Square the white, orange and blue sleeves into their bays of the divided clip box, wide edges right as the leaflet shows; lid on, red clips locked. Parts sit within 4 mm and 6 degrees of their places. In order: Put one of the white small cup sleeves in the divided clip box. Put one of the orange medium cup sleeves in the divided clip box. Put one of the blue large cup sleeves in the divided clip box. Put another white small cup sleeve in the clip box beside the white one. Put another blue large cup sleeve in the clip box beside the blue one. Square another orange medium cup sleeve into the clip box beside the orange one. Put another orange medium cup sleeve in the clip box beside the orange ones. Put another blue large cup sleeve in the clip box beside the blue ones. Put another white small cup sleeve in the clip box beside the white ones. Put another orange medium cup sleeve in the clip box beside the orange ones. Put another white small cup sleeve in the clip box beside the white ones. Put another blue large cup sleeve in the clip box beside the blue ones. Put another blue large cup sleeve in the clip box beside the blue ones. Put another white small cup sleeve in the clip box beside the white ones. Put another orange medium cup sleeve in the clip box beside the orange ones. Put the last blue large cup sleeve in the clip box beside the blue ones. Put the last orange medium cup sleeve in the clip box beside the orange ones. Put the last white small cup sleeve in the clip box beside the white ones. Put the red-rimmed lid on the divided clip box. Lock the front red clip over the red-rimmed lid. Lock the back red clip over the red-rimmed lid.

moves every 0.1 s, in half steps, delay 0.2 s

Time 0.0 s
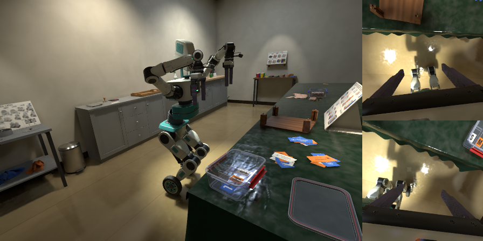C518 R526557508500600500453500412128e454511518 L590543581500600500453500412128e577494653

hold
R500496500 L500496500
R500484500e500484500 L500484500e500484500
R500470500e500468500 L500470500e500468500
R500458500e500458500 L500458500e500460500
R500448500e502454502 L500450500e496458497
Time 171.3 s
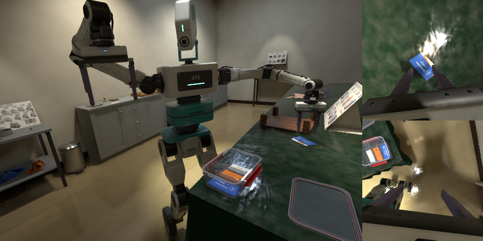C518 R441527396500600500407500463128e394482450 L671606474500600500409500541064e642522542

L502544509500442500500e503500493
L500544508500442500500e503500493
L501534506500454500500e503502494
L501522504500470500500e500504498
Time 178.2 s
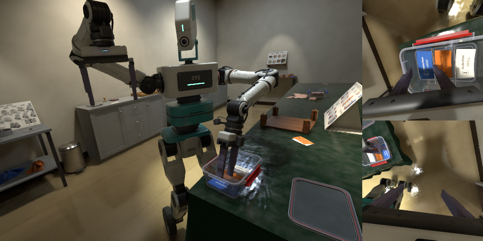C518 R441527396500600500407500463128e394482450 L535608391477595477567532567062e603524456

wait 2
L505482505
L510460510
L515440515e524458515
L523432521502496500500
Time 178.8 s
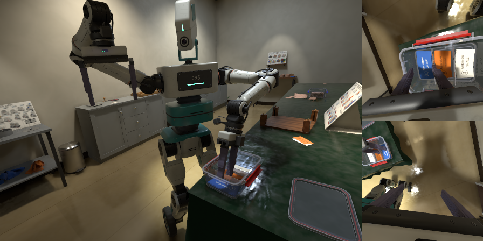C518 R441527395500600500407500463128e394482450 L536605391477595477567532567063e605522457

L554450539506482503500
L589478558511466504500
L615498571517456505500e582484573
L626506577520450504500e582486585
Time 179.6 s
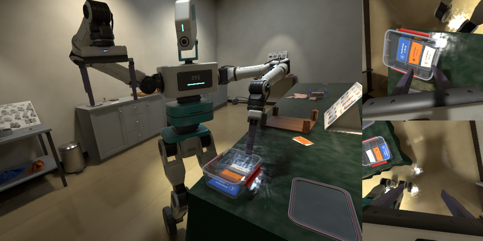C518 R441527396500600500407500463128e394482450 L572594415483597481526523594063e633513486

L631518580516448501500e537508603
L631520582516446501500e529512605
L633518582515446499500e519514601
L631518580515448497500e512514596
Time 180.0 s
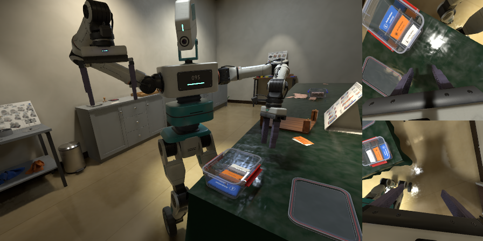C518 R441527396500600500407500463128e394482450 L597597430487598486492513599063e641514504

L631518580513446496500e504516584
L631518582513446496500e499514579
L631518582511446496500e495514570
L631518580511446496500e493512558
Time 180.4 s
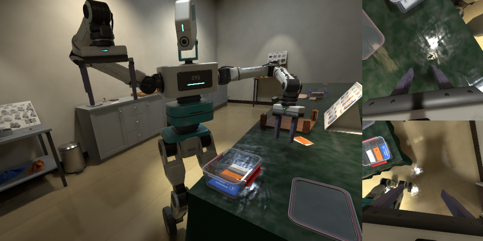C518 R441527396500600500407500463128e394482450 L629601450492599492448503586063e643518531

L629516580511448494500
L626512577509450494500
L604510563507458493500
L573506544505470495500
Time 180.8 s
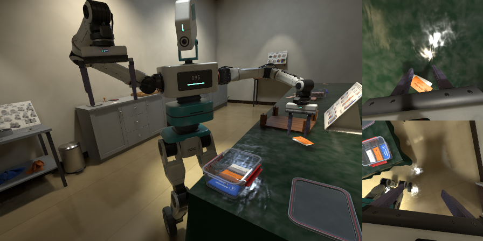C518 R441527396500600500407500463128e394482450 L658605468497600498419499559063e642521542

L538502524503484496500
L515500509
hold
L500500498
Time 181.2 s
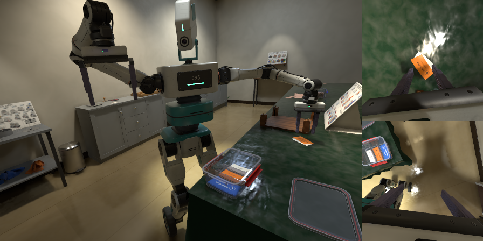C518 R441527396500600500407500463128e394482450 L671606476499600500409499542063e642521543

hold
hold
hold
L499532504500464500500
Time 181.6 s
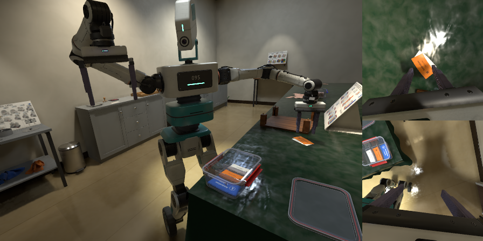C518 R441527396500600500407500463128e394482450 L671606476500600500409500542063e642521543

L499562508500432500500
L500558508500440500500
L499538504500460500500
L500524502498480500500
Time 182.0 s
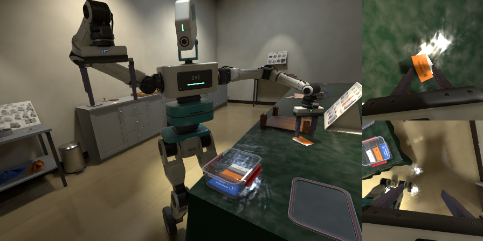C518 R441527396500600500407500463128e394482450 L671614478500600500401500512063e642522542

L500518500500494500500
L500510500
L500508500
hold
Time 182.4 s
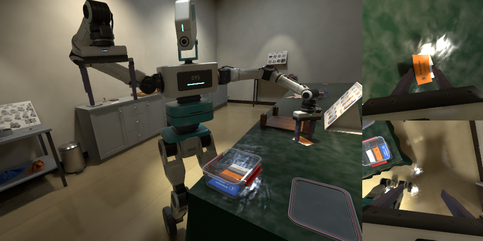C518 R441527396500600500407500463128e394482450 L671619478500600500400500498062e642523541

hold
L500508500500500498493
hold
hold
hold
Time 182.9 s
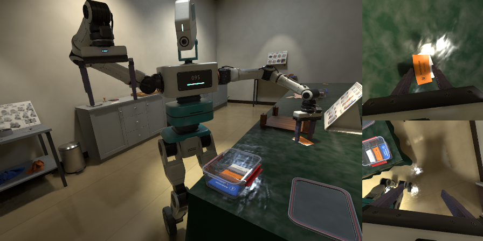C518 R441527396500600500407500463128e394482450 L671619478499600500400499498059e642523540

L504508503500502498496
hold
L504508503500500498496
hold
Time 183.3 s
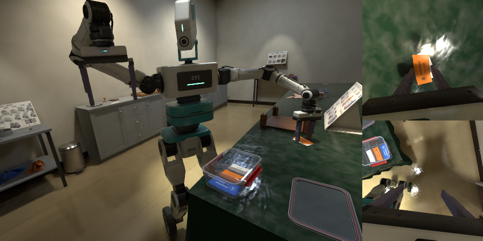C518 R441527396500600500407500463128e394482450 L671619477499600500400499499055e642523540

hold
L504494503500500498490
L498480498500504498500
L467466469500522500500
L437462437500540500500e507488473
Re500498500 L421464412500552498500e508482445
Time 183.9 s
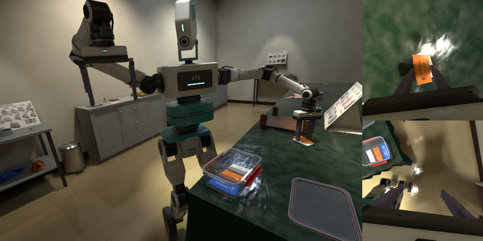C518 R442527396500600500407500463128e394482450 L670616477500600500400500502054e642522541

L415466398500556500500e508480424
L414468394500558502500e505480409
L414472394502560502500
L412474394500560500500
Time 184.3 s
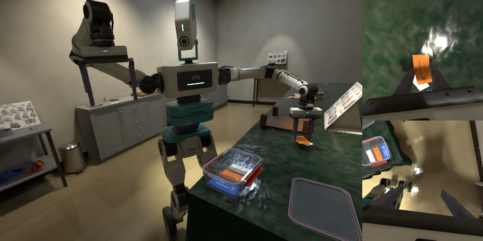C518 R441527396500600500407500463128e394482450 L653608457500600500408500540054e644518525

L410476393498558500500
L408478395498558502500
L405480399500560502500e466488398
L400480404500560500500e457488396
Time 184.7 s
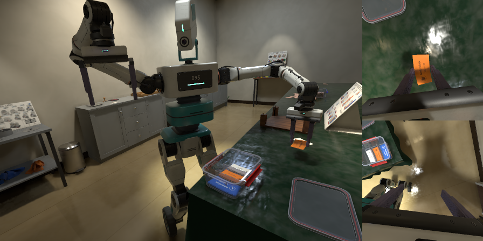C518 R441527396500600500407500463128e394482450 L633602433500600500436500577054e640516502

L398480407498558500500e450494401
L392484414498558500500e442494408
L387486421498558500500e437498415
L378488434498558502500e433498422
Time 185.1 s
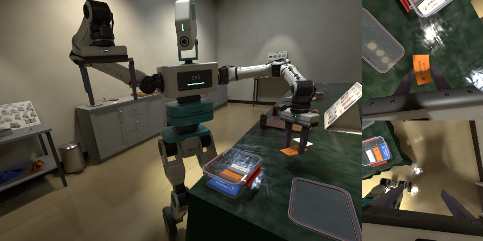C518 R441527396500600500407500463128e394482450 L614598415500600501471499596054e632514485

L372490447498560502500
L367494462498560500500
L363498480500558500500
L363500502500558500500e438498460
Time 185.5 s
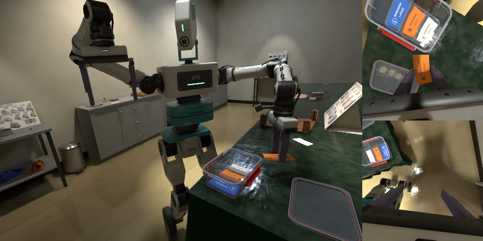C518 R441527396500600500407500463128e394482450 L587596400500600500516500599054e617514467

L368502520498556502500e445494467
L395504527498546502500
L428504525500532502500
L462502515502518502500
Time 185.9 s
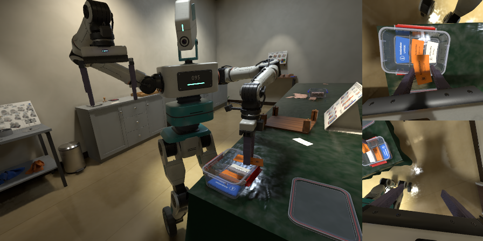C518 R441527396500600500407500463128e394482450 L554596400501600500561500579054e601514456

L487502506
hold
L500500500
hold
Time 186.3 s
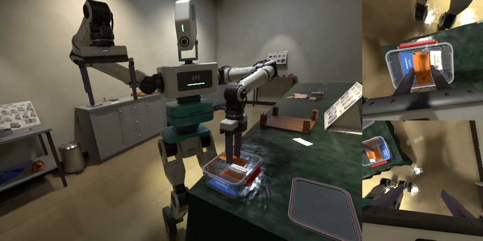C518 R441527396500600500407500463128e394482450 L547596403500600500570500571054e599514455

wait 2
L500540500500500500506
L500578502
L500572502e493536495
L500544500e494516497
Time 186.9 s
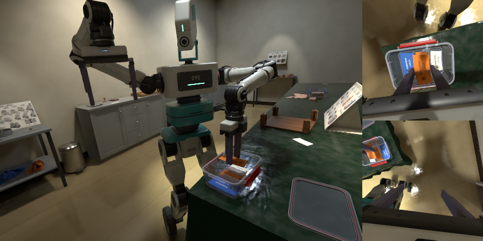C518 R441527396500600500407500463128e394482450 L547602403500600501570500572054e598519454

L500520500
L500506500
hold
hold
